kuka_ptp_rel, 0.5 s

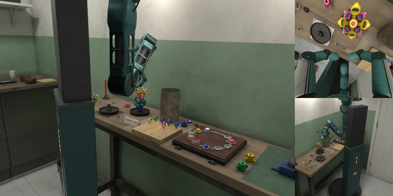R joints -37 -9 143 48 -110 138, 189 199 1014, -11 7 -99, 30 -95 -10, 28, tips 0 -23 136, 19 11 137, -19 11 137. Torso joints 791. Base. Camera -209 -783 1254, 43 86 -27, 90 -44 3

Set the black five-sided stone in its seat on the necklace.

PTP_REL {A1 -26.83, A2 16.93, A3 -28.53, A4 -3.40, A5 -0.36, A6 -24.61}
GRIP(27.6)
